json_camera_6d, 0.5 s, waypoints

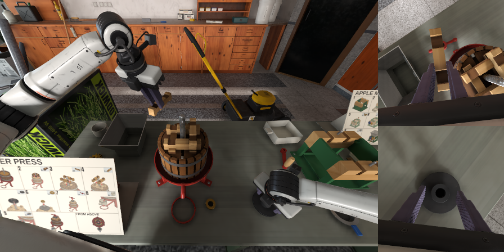R 312 292 552, 29 56 78, 50 60 -62, 66. L -119 -86 530, 15 44 88, 91 30 -30, 23. Base. Head 15 44. Camera 636, 0 -72 -70
{"right": {"position": [0.312, 0.292, 0.552], "rotation": [0.813, -0.572, 0.104, 0.502, 0.600, -0.623], "gripper": 0.066}, "left": {"position": [-0.119, -0.086, 0.530], "rotation": [0.394, -0.847, 0.356, 0.907, 0.295, -0.301], "gripper": 0.023}, "base": [0.000, 0.000, 0.000], "head": [0.262, 0.769]}

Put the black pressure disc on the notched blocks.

{"right": {"position": [0.314, 0.304, 0.565], "rotation": [0.813, -0.573, 0.104, 0.503, 0.601, -0.621], "gripper": 0.066}, "left": {"position": [-0.119, -0.086, 0.530], "rotation": [0.394, -0.848, 0.355, 0.907, 0.295, -0.301], "gripper": 0.000}, "base": [0.000, 0.000, 0.000], "head": [0.262, 0.769]}
